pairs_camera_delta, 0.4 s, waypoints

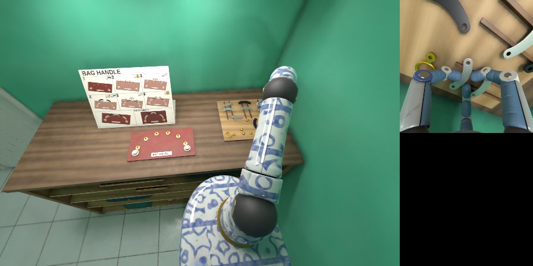R 382 -120 926, -1 56 83, -10 -82 56, 19, tips 0 -18 132, 14 9 132, -15 9 132. Base. Head -6 56. Camera 711, 0 -57 -82

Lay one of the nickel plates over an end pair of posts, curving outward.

position x=-1 y=-6 z=-9 rotation rx=-0.1 ry=+0.0 rz=+0.0 grip=-15 thumb thumb_x=+0 thumb_y=+3 thumb_z=-1 index index_x=-2 index_y=-2 index_z=-2 middle middle_x=+3 middle_y=-2 middle_z=-1 | base forward=+0 left=+0 turn_left=+0.0
